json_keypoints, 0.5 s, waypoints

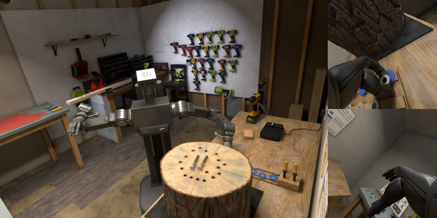R 420 -370 1100, 64 0 -77, 77 0 64, 81, tips 13 -10 103, 18 89 104, 3 90 105, -11 90 102, -24 88 86. L 328 428 740, 0 0 -100, -92 40 0, 23, tips 13 -21 104, 20 -56 106, 5 -57 105, -8 -35 49, -18 -34 44. Base. Camera 1349 65 1566, -92 2 -38, 7 99 -12
{"right": {"points": [342.7, -369.7, 1191.6, 381.2, -369.7, 1067.3, 458.3, -369.6, 1131.9], "thumb": [12.6, -10.4, 103.3], "index": [17.7, 89.0, 104.3], "middle": [3.3, 89.6, 105.3], "ring": [-10.5, 89.9, 102.2], "little": [-23.7, 87.9, 85.7]}, "left": {"points": [328.3, 428.4, 859.8, 308.1, 436.8, 739.8, 347.5, 419.7, 739.7], "thumb": [13.1, -20.8, 104.4], "index": [20.0, -56.0, 105.6], "middle": [5.2, -56.8, 105.2], "ring": [-8.1, -34.6, 49.0], "little": [-17.8, -33.6, 44.2]}, "base": [0.0, 0.0, 0.000]}

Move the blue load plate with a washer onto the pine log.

{"right": {"points": [342.6, -369.6, 1191.7, 381.1, -369.6, 1067.4, 458.2, -369.5, 1132.0], "thumb": [12.5, -10.3, 103.3]}, "left": {"points": [336.8, 417.2, 849.1, 324.6, 422.5, 729.0, 350.6, 411.1, 729.2], "thumb": [13.6, -28.4, 103.3], "index": [19.9, -52.5, 105.0], "middle": [5.2, -54.5, 104.7], "ring": [-8.1, -35.6, 48.1], "little": [-17.5, -33.7, 44.1]}, "base": [0.0, 0.2, 0.000]}
